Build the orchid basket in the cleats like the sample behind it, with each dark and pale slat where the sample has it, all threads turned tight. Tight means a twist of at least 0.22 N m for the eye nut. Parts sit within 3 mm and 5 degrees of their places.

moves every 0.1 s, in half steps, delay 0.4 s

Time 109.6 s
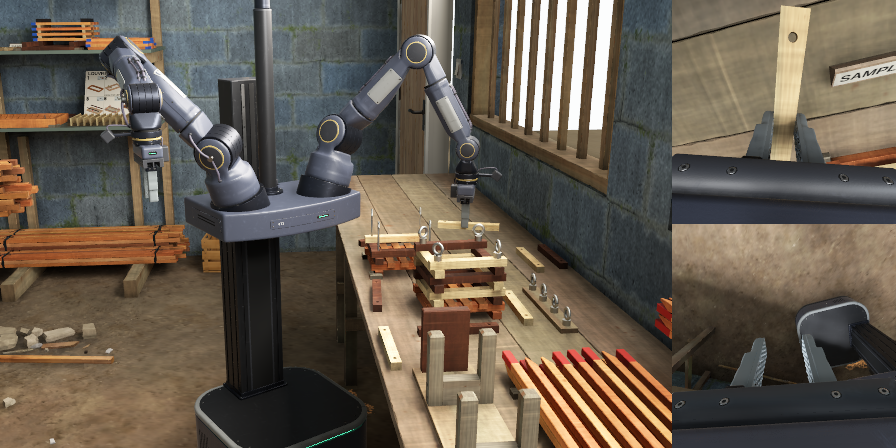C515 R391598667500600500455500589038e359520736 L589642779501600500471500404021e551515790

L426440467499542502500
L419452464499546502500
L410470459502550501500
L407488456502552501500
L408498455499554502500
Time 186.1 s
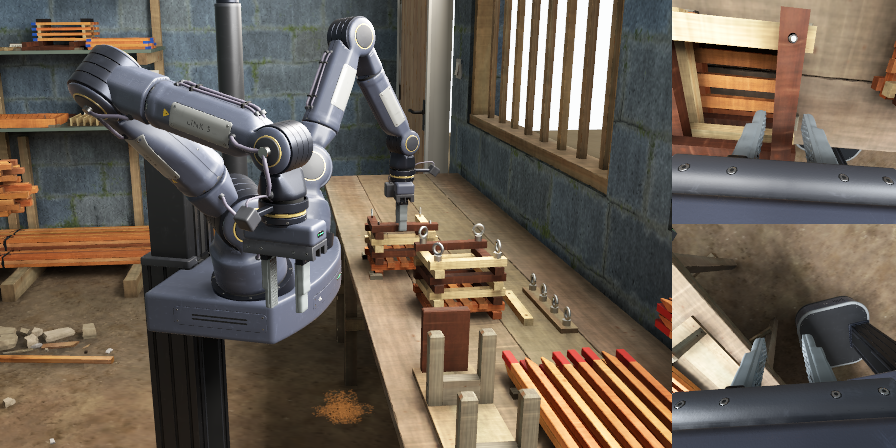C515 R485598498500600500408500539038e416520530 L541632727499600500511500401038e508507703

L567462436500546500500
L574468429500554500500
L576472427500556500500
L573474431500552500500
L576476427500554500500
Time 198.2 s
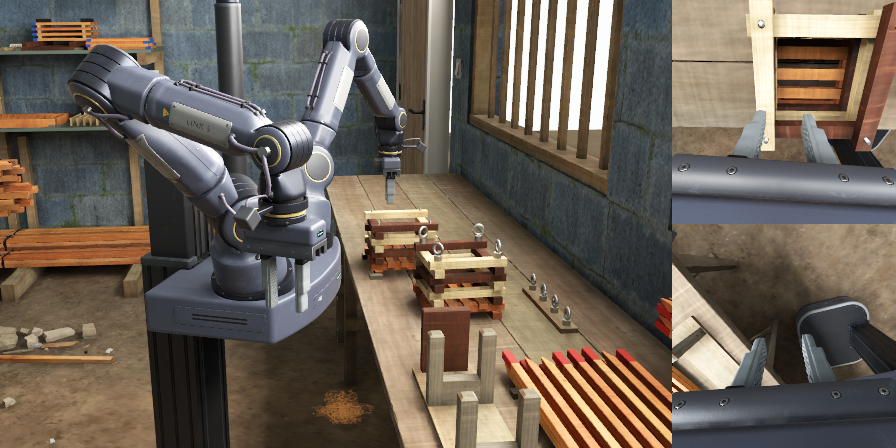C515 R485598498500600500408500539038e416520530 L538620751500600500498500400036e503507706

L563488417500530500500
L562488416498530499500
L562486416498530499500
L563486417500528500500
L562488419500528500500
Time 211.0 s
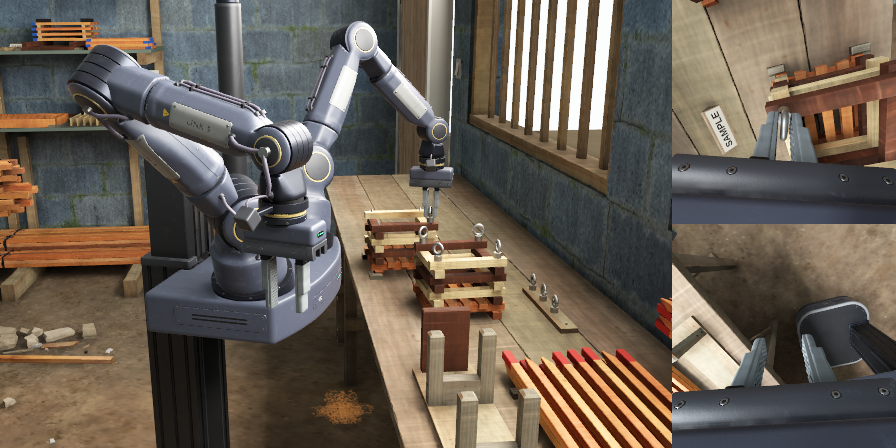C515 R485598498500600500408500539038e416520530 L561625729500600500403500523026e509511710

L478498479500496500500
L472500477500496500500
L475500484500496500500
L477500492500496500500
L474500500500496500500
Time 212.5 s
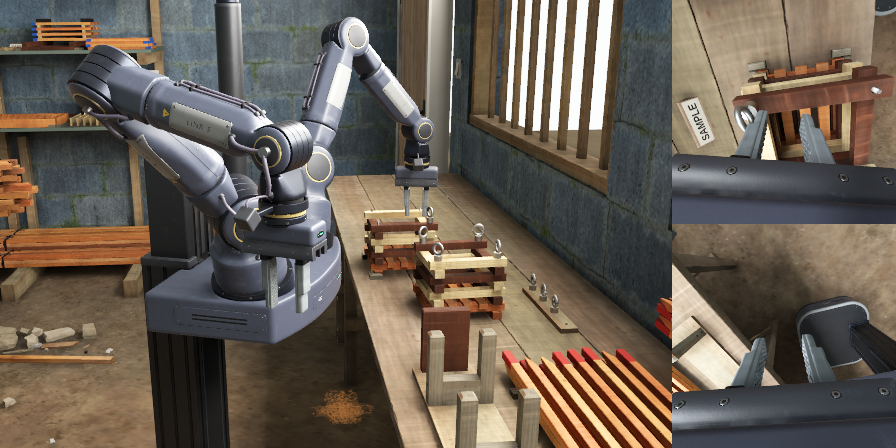C515 R485598498500600500408500539038e416520530 L552625733500600500401500513034e505509709

L523500491501496498500
L519500479501494498500
L511500472500494500500
L505500467
L497500465500496500500
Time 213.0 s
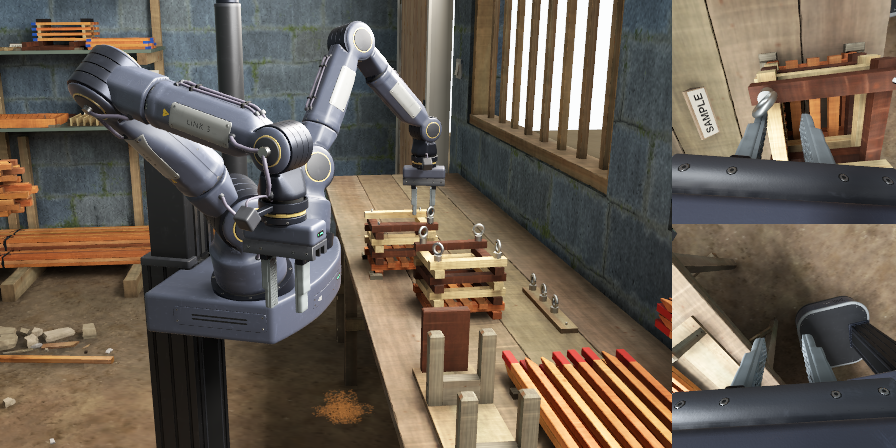C515 R485598498500600500408500539038e416520530 L558625734500600500400500509034e508511710

L490498465500496500500
L483498475500496500500
L478500483500496500500
L474500493499496502500
L471500500499496502500
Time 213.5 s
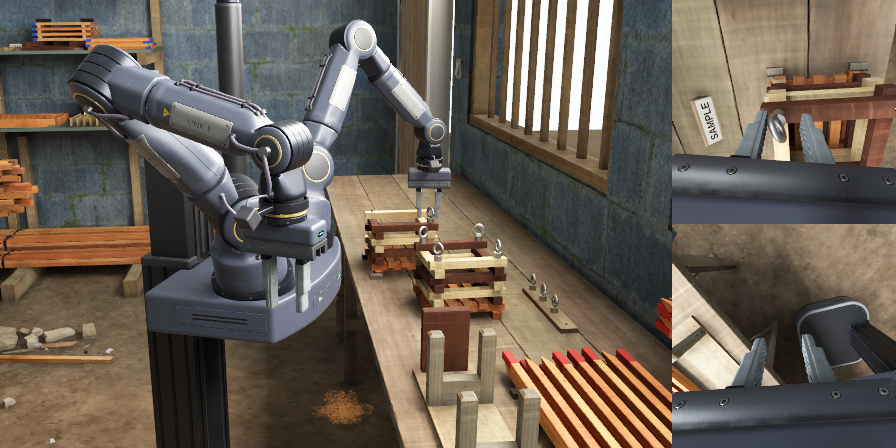C515 R485598498500600500408500539038e416520530 L559625726500600500400500504035e508510708

L472500510500494500500
L477500521500494500500
L484500528500494500500
L492500531500496500500
L499500535500494500500
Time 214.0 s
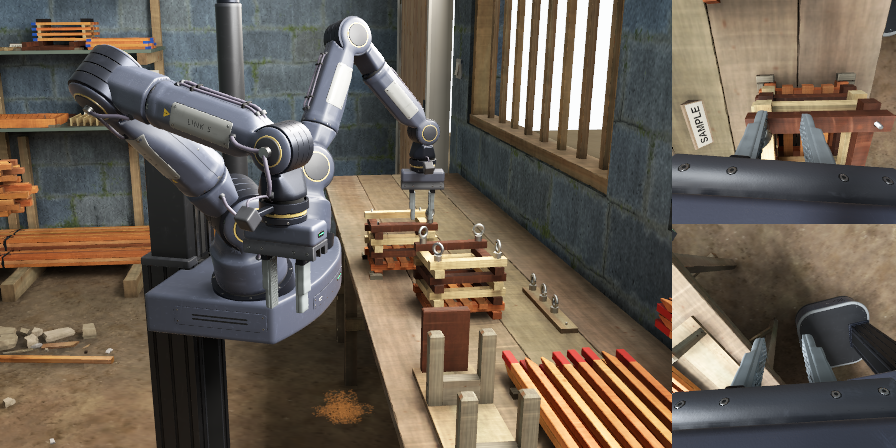C515 R485598498500600500408500539038e416520530 L553625724500600500400500500035e505508706

L507500533500494500500
L514500523500496500500
L521498516500496500500
L523498508500496500500
L526500500501496498500
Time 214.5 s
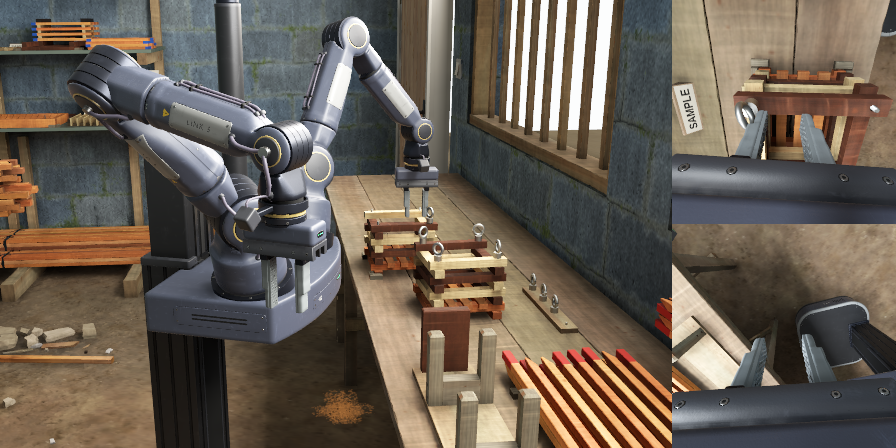C515 R485598498500600500408500539038e416520530 L552625732500600500400500495034e505509708

L525500490501494498500
L519500479500494500500
L512500470500496500500
L507500467500496500500
L501500465500496500500
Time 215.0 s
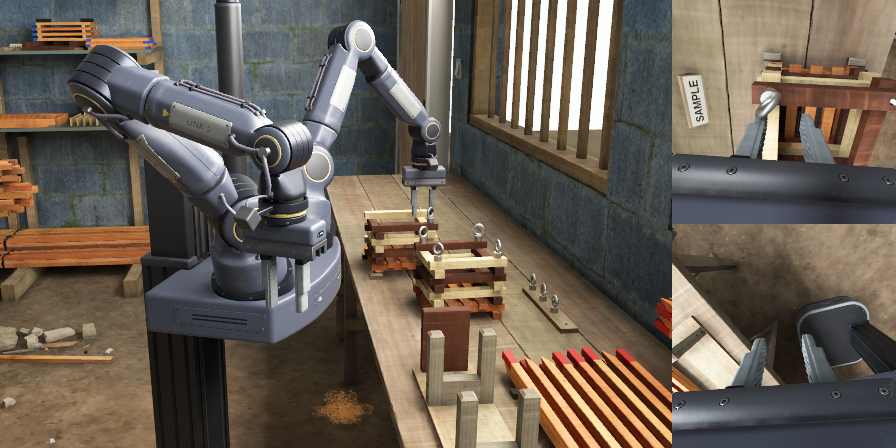C515 R485598498500600500408500539038e416520530 L557625733500600500400500491034e509511709

L493498467500496500500
L485498476500496500500
L478500483498496499500
L472500492498496499500
L471500498499496502500
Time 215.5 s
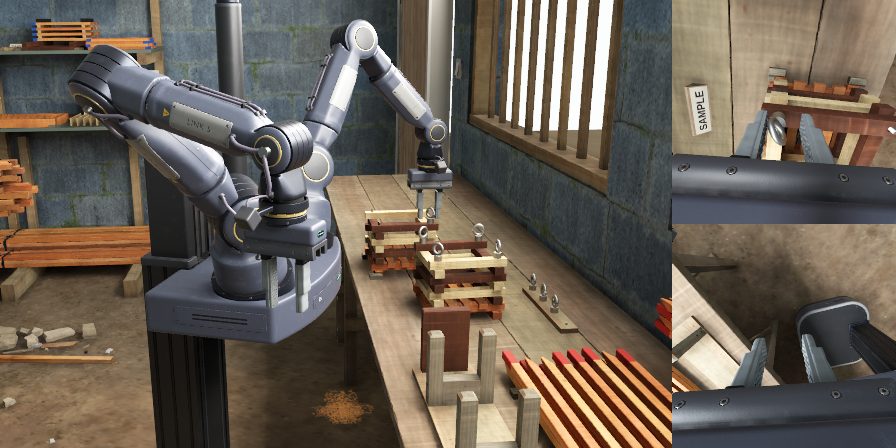C515 R485598498500600500408500539038e416520530 L559626725500600501401500487035e509510707

L472500510499494502500
L475500520500494500500
L483500527500496500500
L488500533500496500500
L496500536502494501500
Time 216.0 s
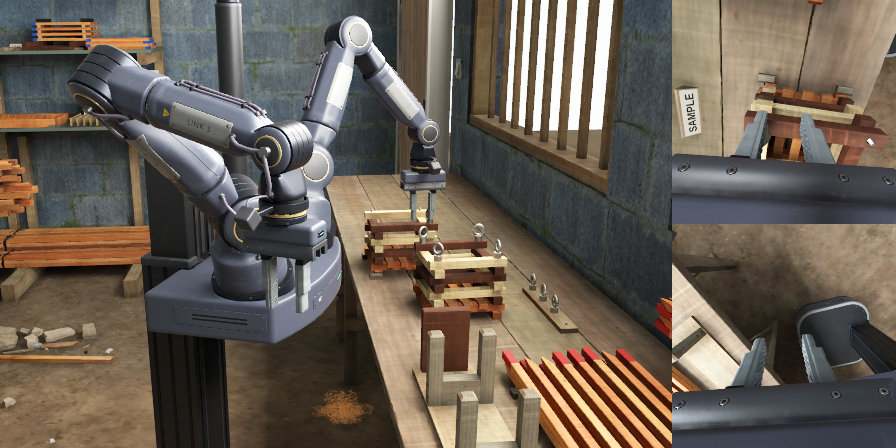C515 R485598498500600500408500539038e416520530 L554626723500600500402500483035e505508706

L505500529500494500500
L515500521500496500500
L519500515500496500500
L523498508500494500500
L526498500
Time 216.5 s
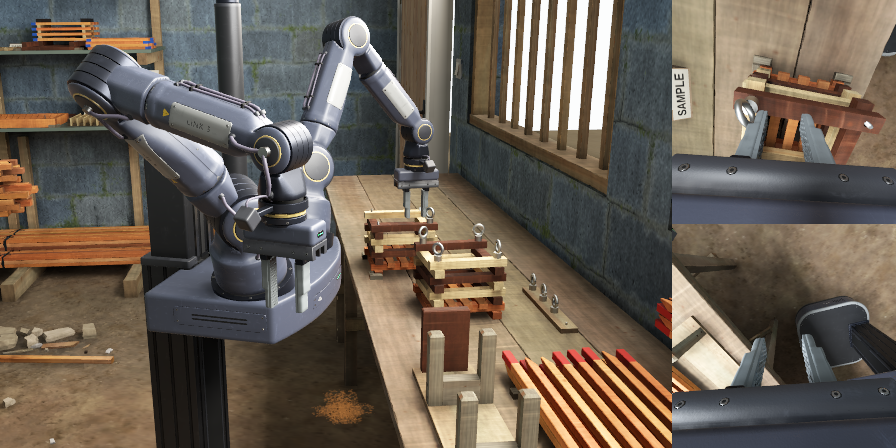C515 R485598498500600500408500539038e416520530 L551626731500600500402500478034e505508707

L525500490501496498500
L522500481501496498500
L516500472500496500500
L512500467500496500500
L501500465500496500500
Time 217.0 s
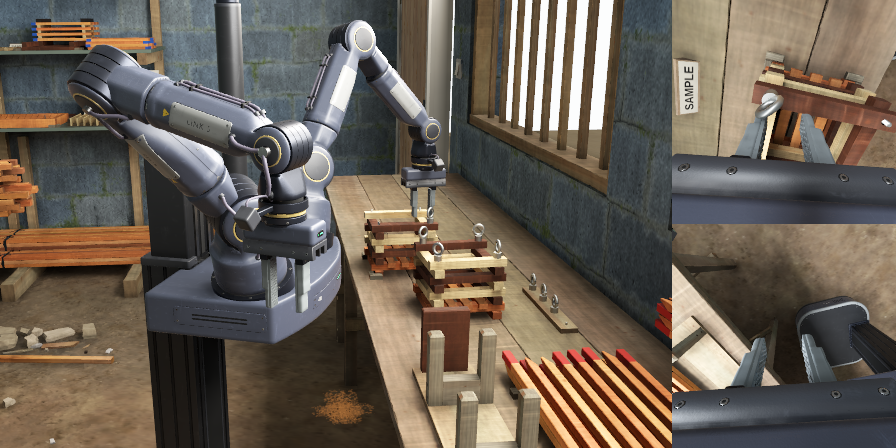C515 R485598498500600500408500539038e416520530 L557626732500600500403500474034e509510708

L495498471500496500500
L499498490500496500500
L507500514
L508500524
L503500525
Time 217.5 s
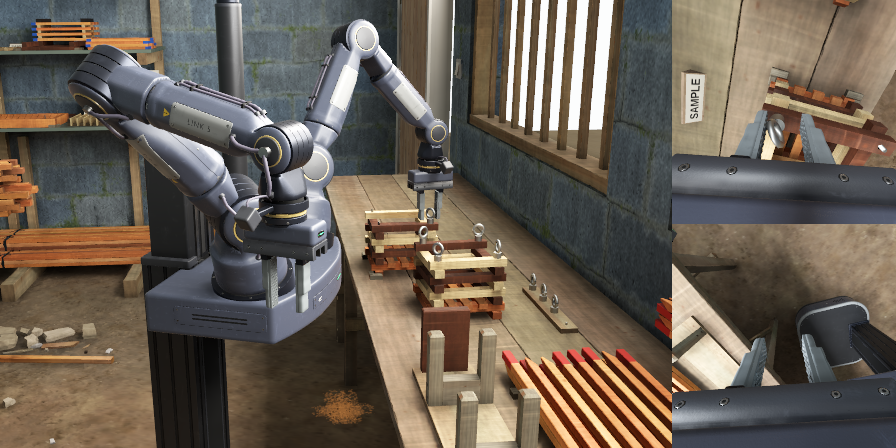C515 R485598498500600500408500539038e416520530 L560626724500600500405500470035e510510706

L499498516
hold
hold
hold
hold
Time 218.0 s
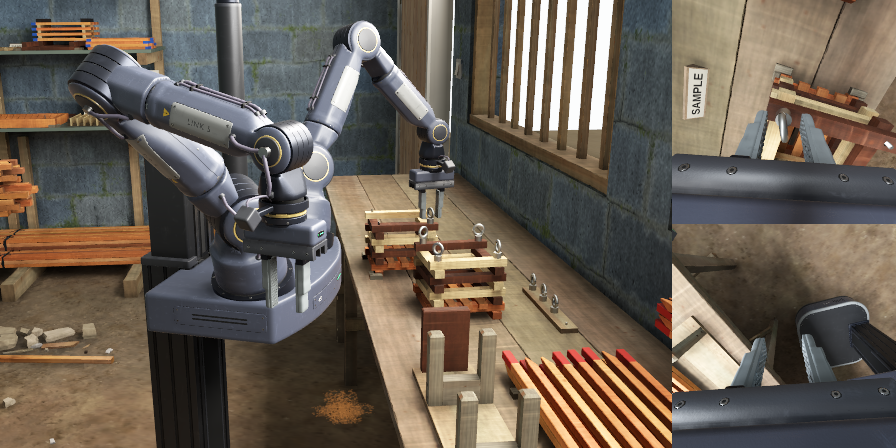C515 R485598498500600500408500539038e416520530 L561626729500600500405500469034e511511708

L499500502498500499466
hold
L497500501500500500500
hold
L500498500
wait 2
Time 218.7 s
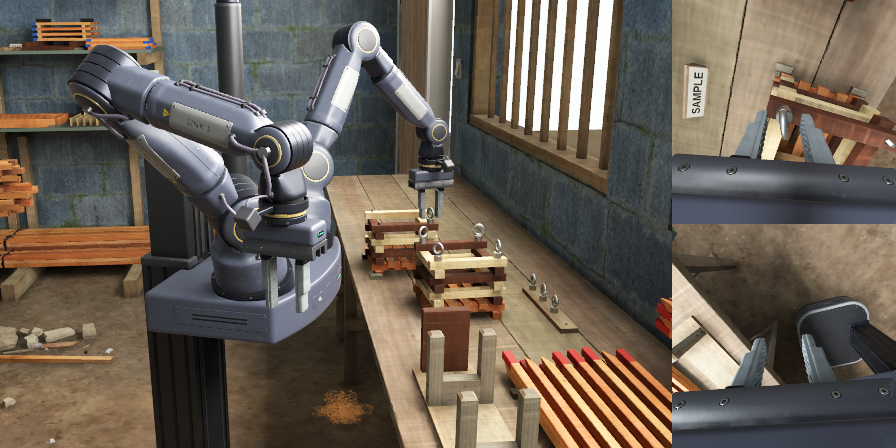C515 R485598498500600500408500539038e416520530 L561626729500600500405500469030e511511708

hold
L498498499500518500500
L500498500500560500500
L498498499500596500500
L498498499500610500500
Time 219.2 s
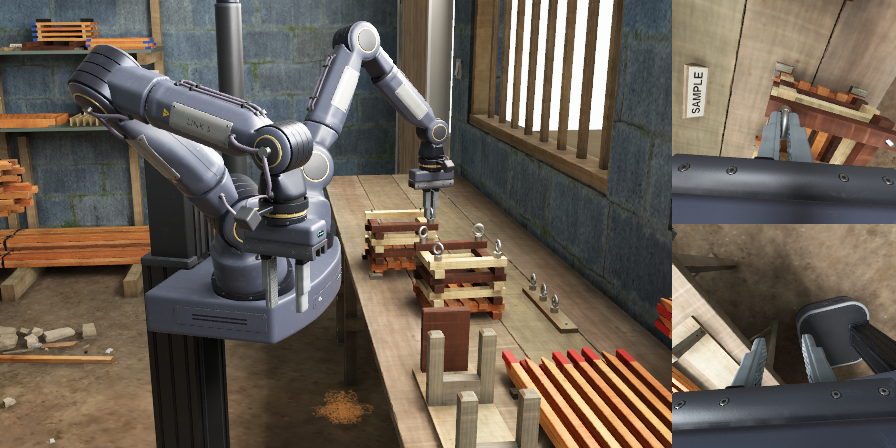C515 R485598498500600500408500539038e416520530 L561626729500600500405500469007e511511708

L497498501500608500500
L496498500500612500500
L496498500500598500500
L494498501500570500500
L494500501500544500500
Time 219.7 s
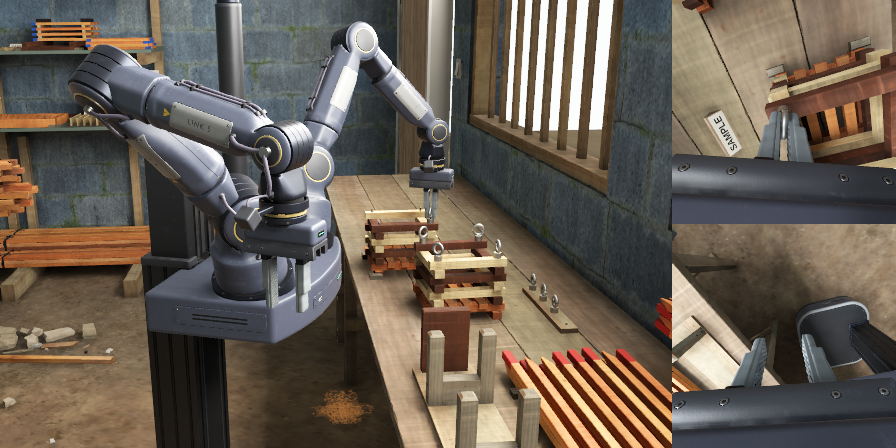C515 R485598498500600500408500539038e416520530 L561626729500600500413500549006e509512710

L494500501500534500500e491504513
L496500500500532500500e478514534
L494500501500532500500e466524552
L494500501499532502500e461532560
L494500501500526500500e466534557
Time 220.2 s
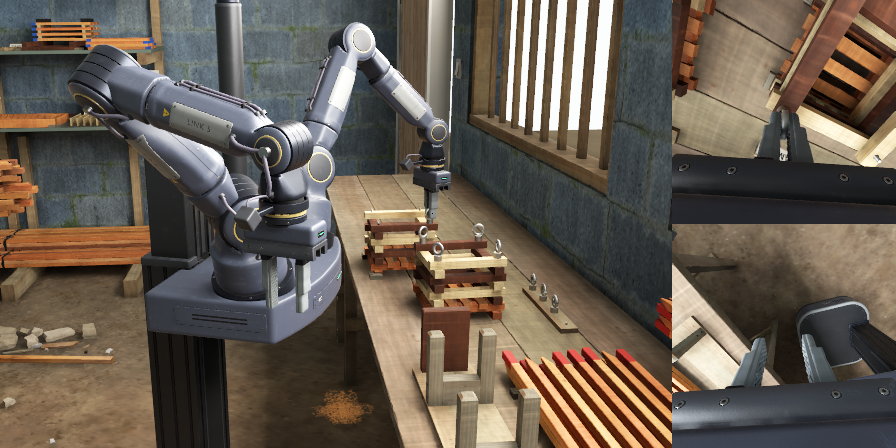C515 R485598498500600500408500539038e416520530 L561626729500600500458500591006e507512713

L494500501500520500500e473528545
L496500502500516500500e480526535
L496500502499514502500e482526531
L496500502500512500500e479528532
L494500501500512500500e480532535
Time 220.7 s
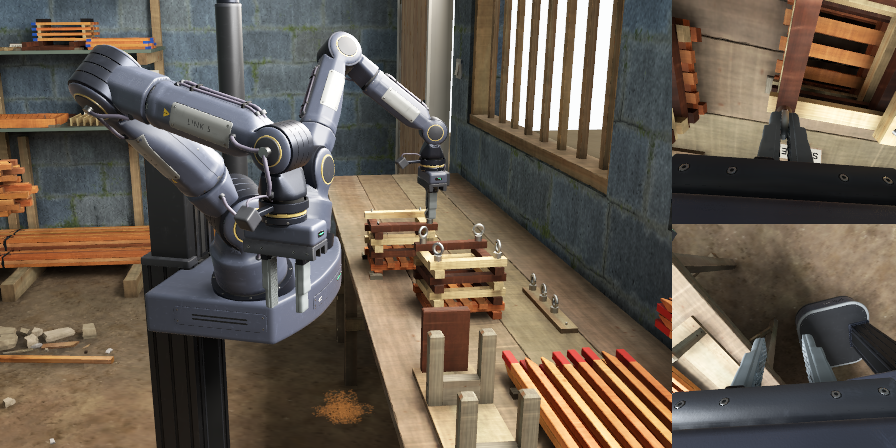C515 R485598498500600500408500539038e416520530 L561626729500600500483500599006e499520727

L494500501499514502500e479536536
L496500502500514500500e479542536
L494500501499514502500e479548539
L494500501500514500500e478554541
L496500500500514500500e480562542
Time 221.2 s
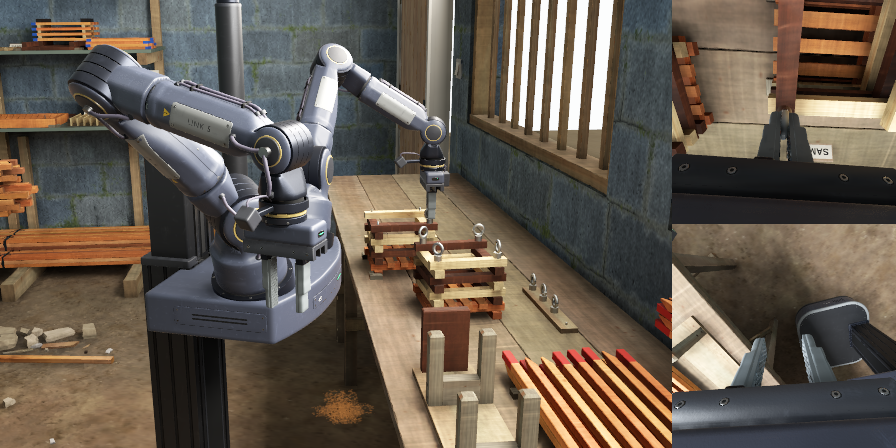C515 R485598498500600500408500539038e416520530 L561626729500600500497500600006e494528735

L496500500499512502500e482576543
L497500501499512502500e483588544
L499500494499518502500e492632549
L500498496500518500500e504682545
L496498502e508688529
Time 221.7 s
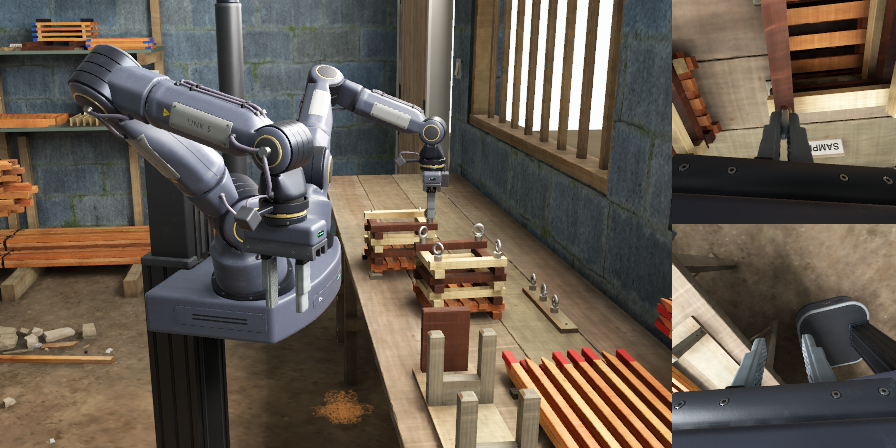C515 R485598498500600500408500539038e416520530 L561626729500600500511500599006e489544746

L496498507e503612509
L495500504e500534500
Le497508501
hold
hold
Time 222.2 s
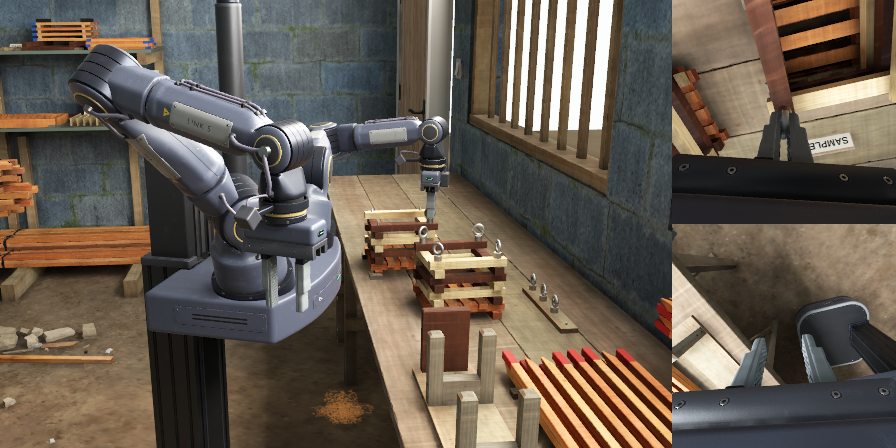C515 R485598498500600500408500539038e416520530 L561626729500600500521500598006e489581755

hold
hold
hold
hold
hold
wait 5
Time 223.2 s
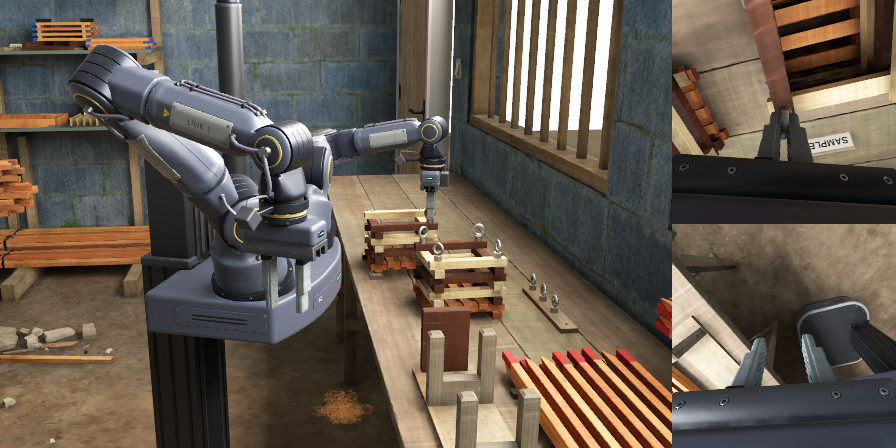C515 R485598498500600500408500539038e416520531 L561626729500600500521500598006e489582755

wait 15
L497500501500500500500
hold
hold
hold
hold
hold
hold
hold
L498498499500500500534
hold
hold
L497498501
hold
hold
hold
hold
L500500500500488500500
L499500502500448500500e496468500
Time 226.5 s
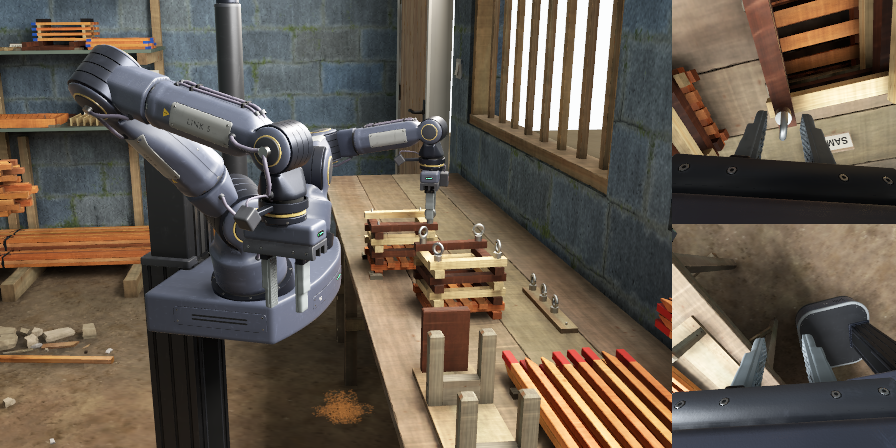C515 R485598498500600500408500539038e416520531 L561626729500600500521500598040e489582755

L496500502500408500500
L497500501500392500500e493478500
L498500499500390500500e494492501
L500498500500392500500
L500498500501392498500e498490499
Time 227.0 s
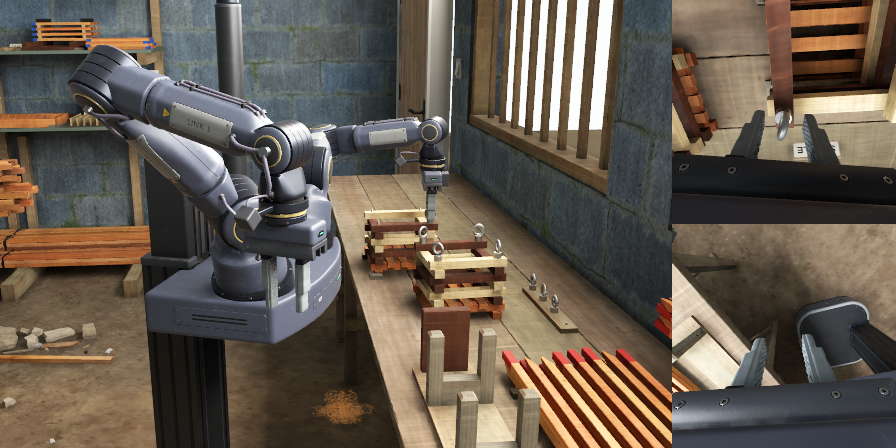C515 R485598498500600500408500539038e416520531 L561626729500600500484500599040e488577755

L498500499500388500500e498494499
L498498499500388500500e497496501
L499498502500390500500
L500500500500390500500e498486499
L500500500500390500500e498490499
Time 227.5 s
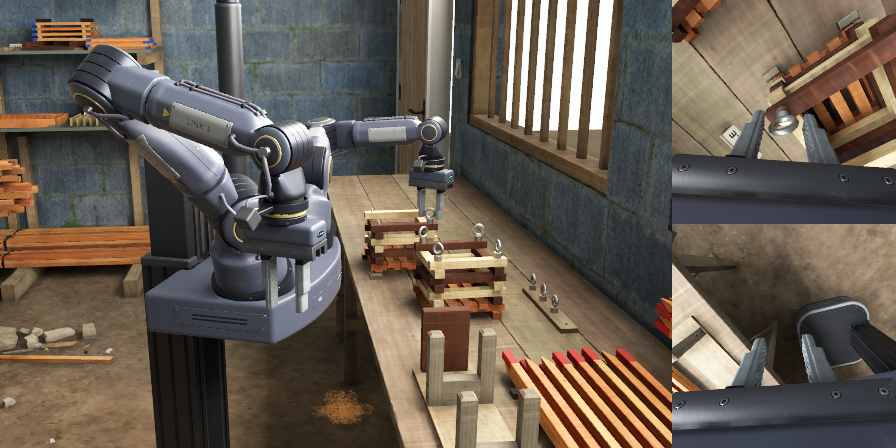C515 R485598498500600500408500539038e416520531 L561626729500600500407500536040e487574755

L498498499500390500500
L498498499500390500500e498486499
L498498499500388500500
L500500500500392500500e498488499
L500500500500390500500
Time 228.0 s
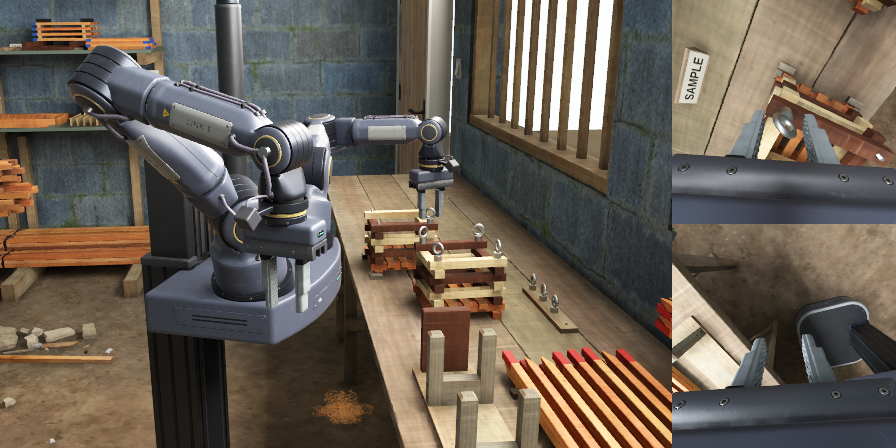C515 R485598498500600500408500539038e416520531 L561626729500600500422500438040e487570754

L500500500500388500500e498490499
L498498499500390500500
L498498499500388500500e499484497
L500498500500388500500
L500500500500390500500e497484498
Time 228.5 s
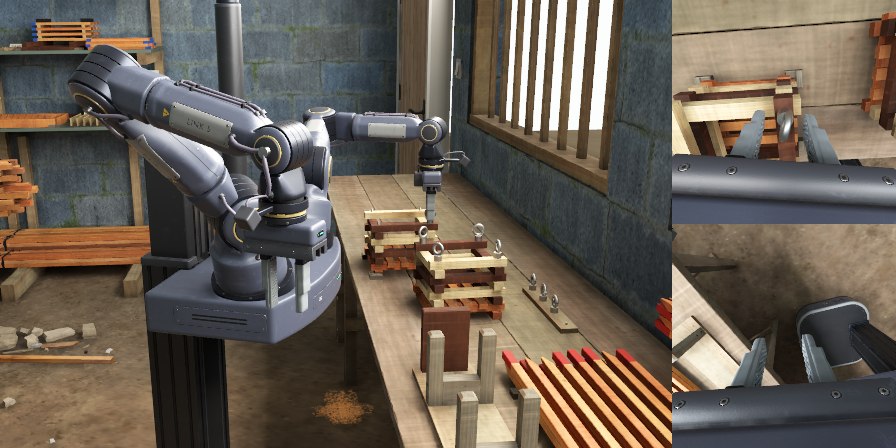C515 R485598498500600500408500539038e416520531 L561626729500600500515500401040e487567754

L498498499500390500500
L498498499500390500500e498480496
L500498500500390500500
L500500500501390498500e499480494
L498500499501390498500
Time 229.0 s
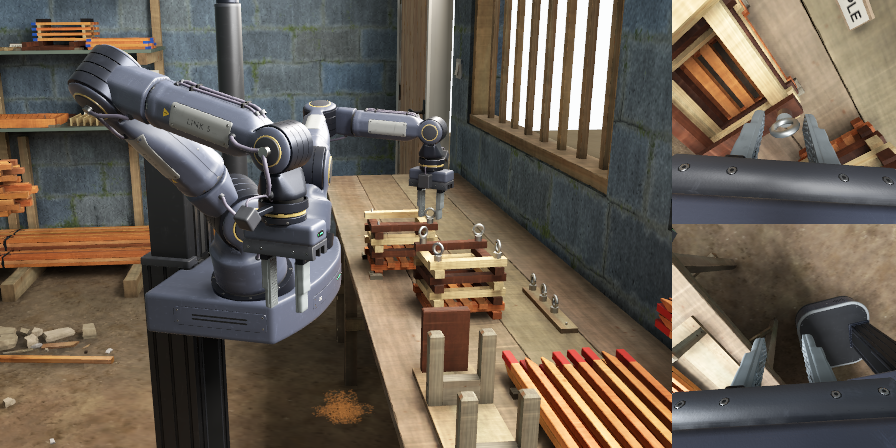C515 R485598498500600500408500539038e416520531 L561626729500600500593500464040e487561753

L498500499498388499500e500478493
L499498502500396500500
L499498502500424500500e502484494
L500498500500452500500
L498500499500466500500
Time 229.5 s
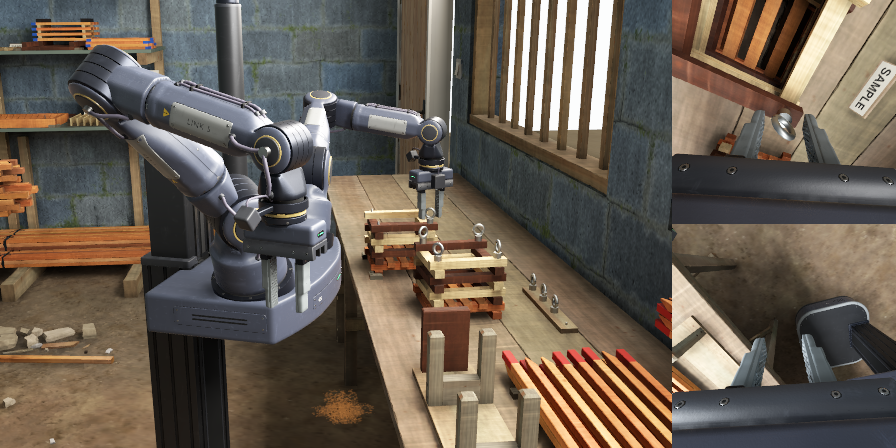C515 R485598498500600500408500539038e416520531 L561626729500600500579500562040e487555751

L498500496500472500500e509440475
L498500496500470500500e524384441
L499498497500468500500e536374423
L502496501500472500500e531406430
L500496504501484498500
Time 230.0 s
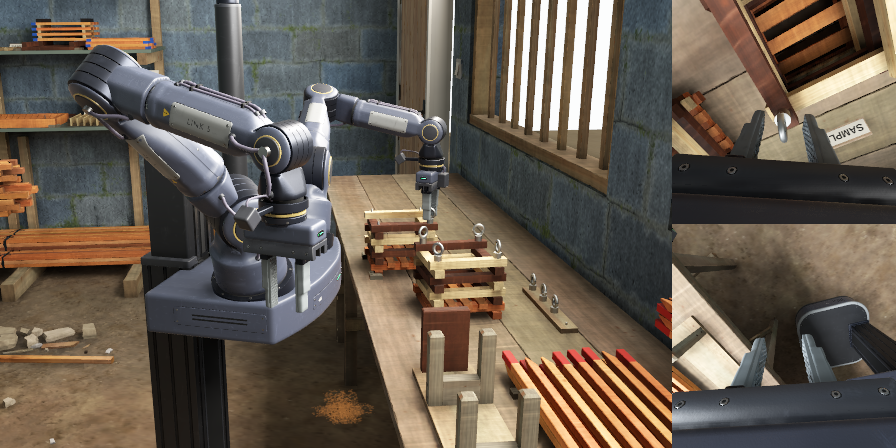C515 R485598498500600500408500539038e416520531 L561626729500600500539500592040e488547748

L498498503
hold
hold
hold
hold
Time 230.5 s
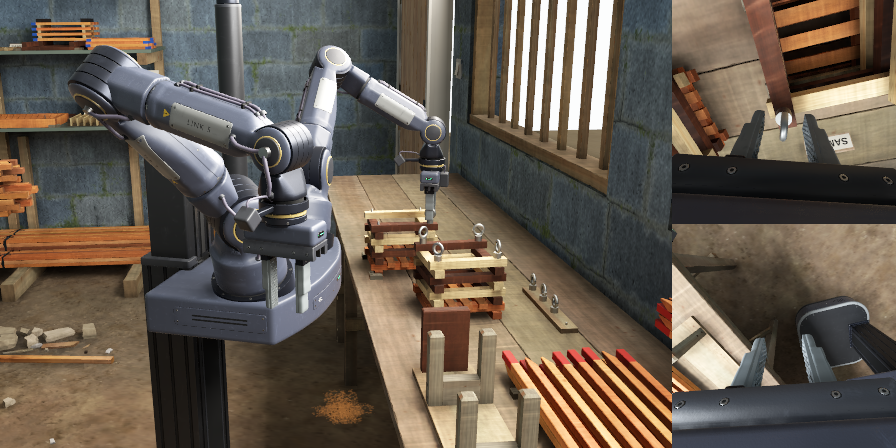C515 R485598498500600500408500539038e416520531 L561626729500600500521500598040e494527735

L499500497e505496496
Le505494496
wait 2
L500500500498498499460
hold
L499498502500500500500
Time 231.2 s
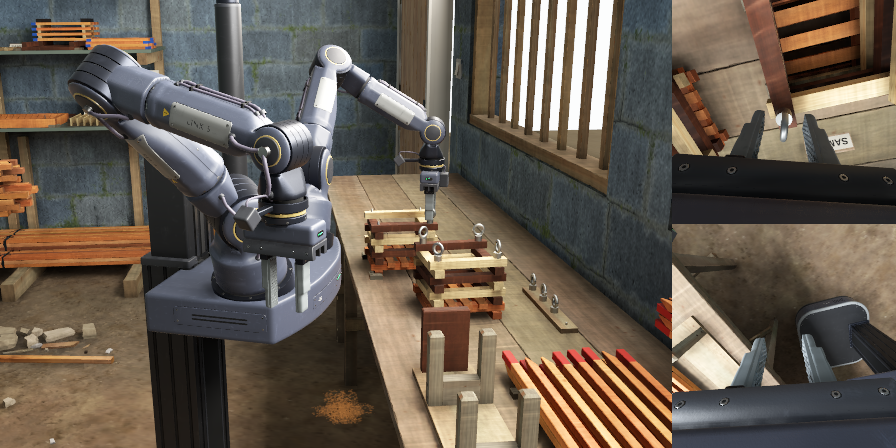C515 R485598498500600500408500539038e416520531 L561626729500600500521500598040e494526734

hold
L498500499
L498500499
hold
hold
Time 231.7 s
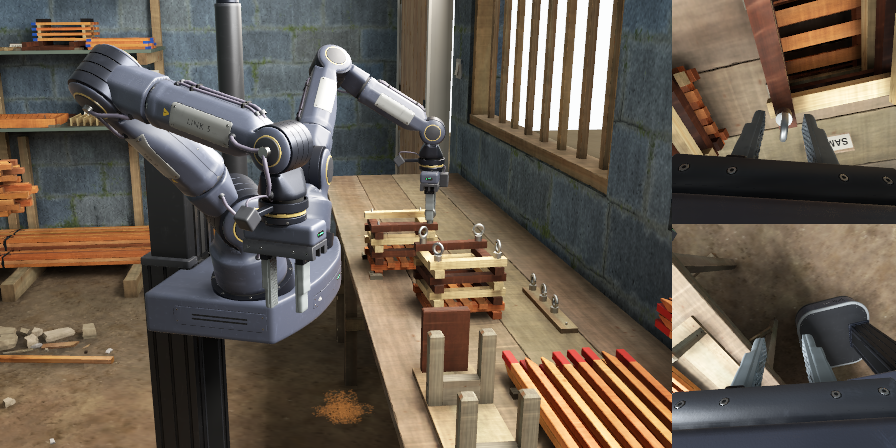C515 R485598498500600500408500539038e416520531 L561626729500600500521500598025e494526734

L500500500500502500500
L500500500500532500500e504496493
L498500499500576500500
L498500499500602500500
L498500499500608500500e489524524
L498500499500612500500
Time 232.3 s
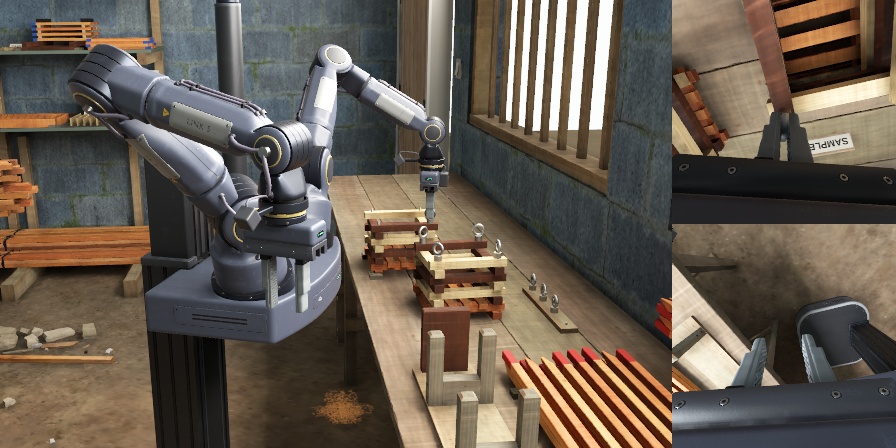C515 R485598498500600500408500539038e416520531 L561626729500600500530500595006e494526734

L500500500500612500500e488530526
L500500500500610500500
L500500500500608500500e490532522
L500500500500608500500e489534524
L500500500500608500500e490534522
